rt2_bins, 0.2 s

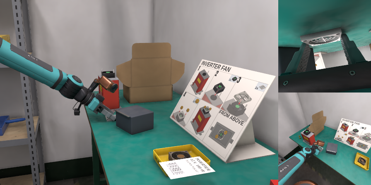R 584 -161 17, 65 -42 -64, 54 84 0, 59. Camera -136 -1016 411, 70 67 -25, 69 -72 0

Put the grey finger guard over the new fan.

0 128 128 128 128 128 128 140
